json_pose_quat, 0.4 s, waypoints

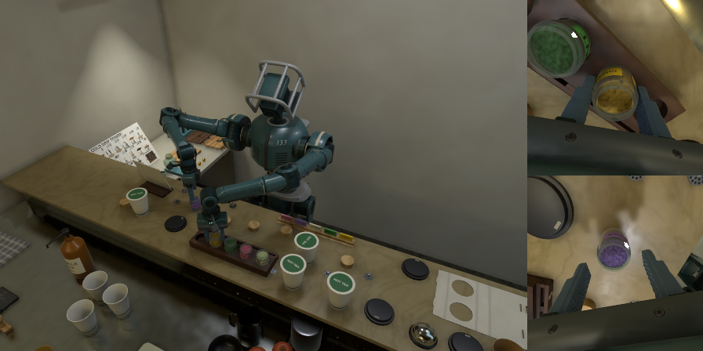R 396 -245 99, -1 0 -100, -87 -49 1, 64. L 560 -22 60, -1 0 -100, 50 -87 -1, 47. Base. Camera 1340 615 1063, -72 -38 -58, -46 89 -2
{"right": {"position": [0.396, -0.245, 0.099], "rotation": [0.002, 0.864, -0.504, -0.003], "gripper": 0.064}, "left": {"position": [0.560, -0.022, 0.060], "rotation": [0.004, -0.966, -0.259, 0.005], "gripper": 0.047}, "base": [0.000, 0.000, 0.000]}

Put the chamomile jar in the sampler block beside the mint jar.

{"left": {"position": [0.560, -0.022, 0.055], "rotation": [0.003, -0.966, -0.259, 0.005], "gripper": 0.038}}
